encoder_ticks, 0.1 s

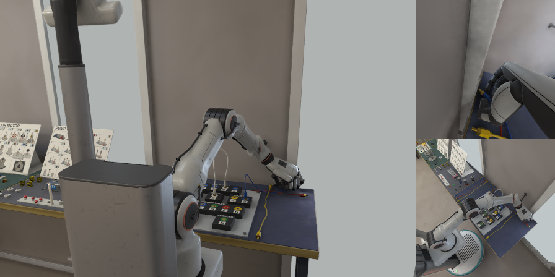R joints 10 54 68 143 -59 -39, 814 -278 854, 32 -8 -94, -13 -99 5, 11, tips 24 44 155, 24 90 157, 9 61 105, -14 57 94, -30 55 85. Torso joints 500. Base. Camera -601 -310 1477, 92 28 -26, 29 -96 -2
2166,2657,2820,3673,1371,1606,11,24,44,155,24,90,157,9,61,105,-14,57,94,-30,55,85,500,0,0,2048

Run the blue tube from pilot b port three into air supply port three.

2166,2658,2823,3666,1377,1612,10,24,43,154,24,89,157,8,61,105,-14,57,94,-30,55,85,500,0,0,2048
